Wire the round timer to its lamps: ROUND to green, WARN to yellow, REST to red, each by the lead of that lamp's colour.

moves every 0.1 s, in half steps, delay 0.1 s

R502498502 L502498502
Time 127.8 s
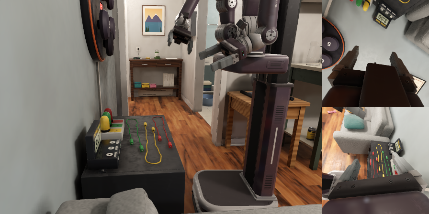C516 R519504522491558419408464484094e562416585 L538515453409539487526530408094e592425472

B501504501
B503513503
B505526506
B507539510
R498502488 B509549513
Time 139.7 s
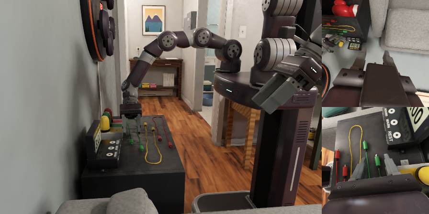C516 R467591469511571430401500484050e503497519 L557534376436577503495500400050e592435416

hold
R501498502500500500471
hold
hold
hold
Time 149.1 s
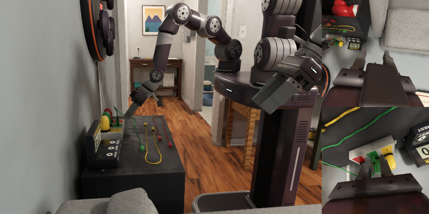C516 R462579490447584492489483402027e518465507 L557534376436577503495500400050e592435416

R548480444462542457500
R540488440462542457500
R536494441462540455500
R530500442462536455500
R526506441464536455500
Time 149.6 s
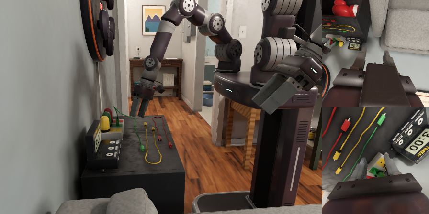C516 R473575475477594475445466424050e519464506 L557534376436577503495500400050e592435416

R520512445464536455500
R517518449465536454500
R512524454465534454500
R508530461465532454500
R506534470467532454500
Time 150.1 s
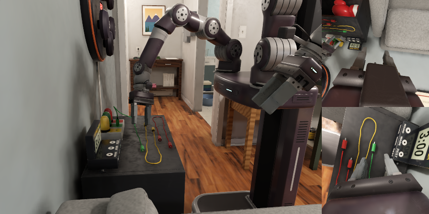C516 R477580461504586450413478456050e511477507 L557534376436577503495500400050e592435416

R503536480470530457500
R503532490476524467500
R501524496484516481500
R500514500492508492500
hold
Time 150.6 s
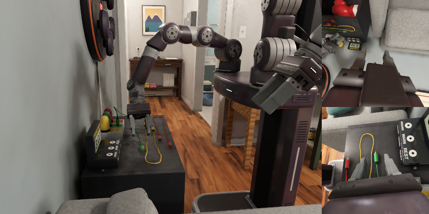C516 R478588457515571432403499478050e505491510 L557534376436577503495500400050e592435416

R502500501
hold
hold
R502498501500500500471
R503504497
R504510491500502500500
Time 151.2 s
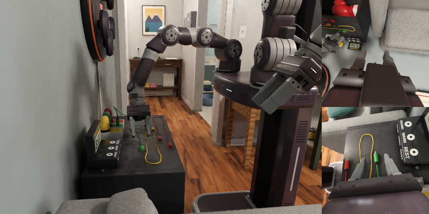C516 R478589456515571431402500478024e505492510 L557534376436577503495500400050e592435416

R506522483
R508534477500502500500
R506536483500502500500
R504528493
R501518498
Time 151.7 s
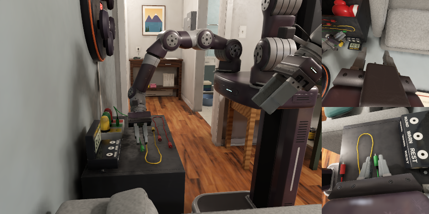C516 R479597452515571431402500480021e505499506 L557534376436577503495500400050e592435416

R502512501500502500500
hold
hold
hold
R501502502500500500490
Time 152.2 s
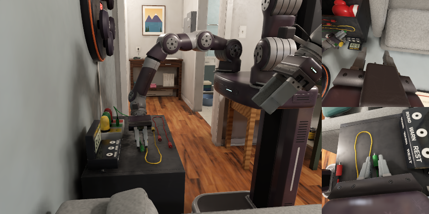C516 R479599452514571431402500480021e505500506 L557534376436577503495500400050e592435416

hold
hold
hold
hold
hold
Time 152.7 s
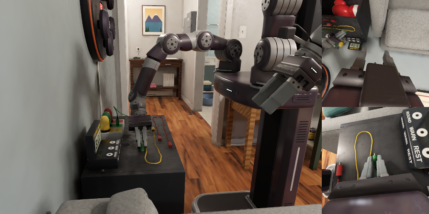C516 R479599452514571431402501480014e505500506 L557534376436577503495500400050e592435416

hold
R500498500499500502493
R502484501502498507493
R502464499504494516493
R502446494510484534500
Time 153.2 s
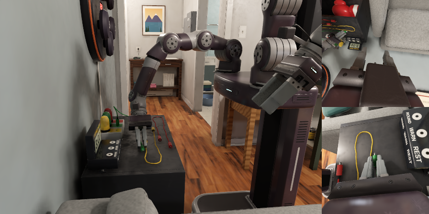C516 R479597452513572432402497479013e506495506 L557534376436577503495500400050e592435416

R503438490518474550500
R502436486523468556500
R501442482523466556500
R498448477525462556500
R495452472527462555500
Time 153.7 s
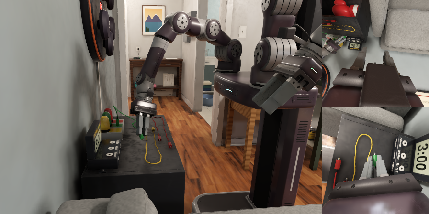C516 R479582448492583445421461453013e518475498 L557534376436577503495500400050e592435416

R491456464527462555500
R488464460528462553500
R481474456530462551500
R473480454532464550500
R471492459529472541500
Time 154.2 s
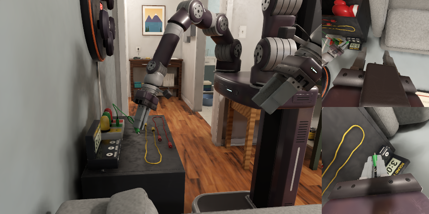C516 R476573437466586461467451419013e528469487 L557534376436577503495500400050e592435416

R471502468524478533500
R472506472523482529500
R466512472529482530500
R454522471538480537500
R447528474542482538500
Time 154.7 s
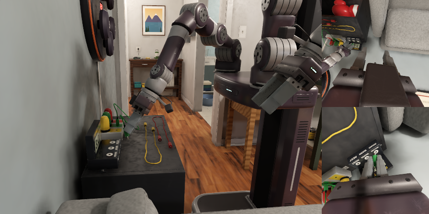C516 R467574428446581474499469405013e529479477 L557534376436577503495500400050e592435416

R445532481543486534500
R455530490535490526500
R470522496520496518500
R484510500
R493504502501500502500
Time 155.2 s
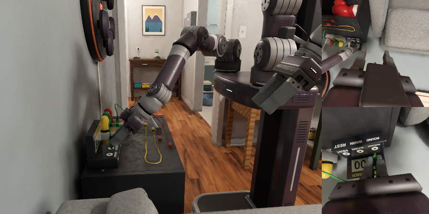C516 R456582424430571492512500401013e529497471 L557534376436577503495500400050e592435416

hold
hold
hold
R500506500499500502500
R499514498
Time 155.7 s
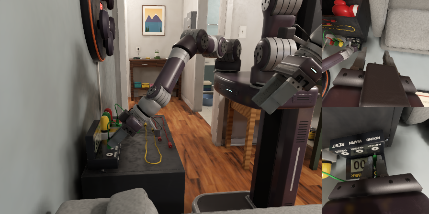C516 R456583424430571492512500401013e529498471 L557534376436577503495500400050e592435416

R499516498
R500510500
R502510501
R502510501
R501514502
